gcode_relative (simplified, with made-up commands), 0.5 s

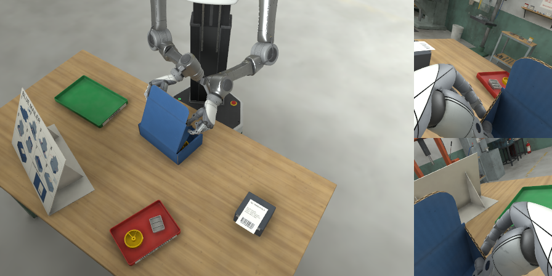R 600 -205 957, 81 -14 -57, -17 -99 0, 0, tips 18 42 123, 18 65 126, 7 48 68, -11 47 60. L 723 -46 959, 32 -76 -57, -93 -38 -1, 0, tips 18 -41 124, 18 -63 125, 7 -49 68, -11 -47 60. Base. Camera 1558 46 2052, -59 -1 -81, -7 100 4

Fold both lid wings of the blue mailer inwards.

T1 G91 G1 X-20.9 Y11.9 Z-40.1
T2 G91 G1 X-15.6 Y18.7 Z-40.5
